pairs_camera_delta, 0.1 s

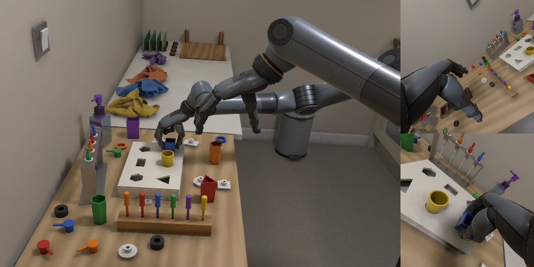R -109 38 1390, -7 88 47, -100 -6 -3, 33, tips 17 20 124, 26 69 125, 6 69 125, -14 43 56. L 60 -18 831, -7 88 47, 99 10 -3, 96, tips 17 13 122, 29 -106 123, 6 -107 125, -18 -107 121. Base. Camera 764, 6 -88 -47

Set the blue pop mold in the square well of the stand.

R: position x=+0 y=+0 z=+0 grip=+4 thumb thumb_x=+0 thumb_y=-1 thumb_z=+0 index index_x=+0 index_y=+3 index_z=+0 middle middle_x=+0 middle_y=+3 middle_z=+0 ring ring_x=+0 ring_y=+0 ring_z=+0 | L: position x=+0 y=+0 z=+0 | base forward=+0 left=+0 turn_left=+0.0
